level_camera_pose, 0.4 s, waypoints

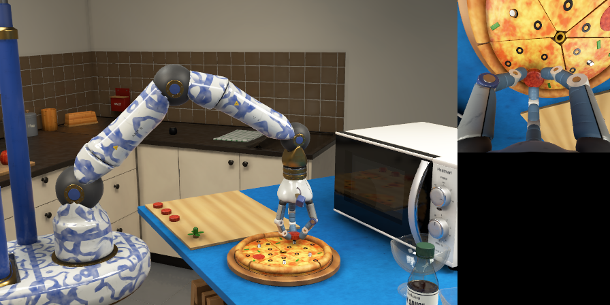R 159 526 1351, 0 100 1, -89 0 47, 26, tips 0 -20 146, 17 11 146, -19 11 146. Base. Camera 579, 0 22 97, 100 2 0
R540631588500600501411500547026t500500500i500500500m500500500 B500500500

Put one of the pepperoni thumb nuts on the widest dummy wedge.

R540633588500600501412500547012t500510496i488494495m513491493
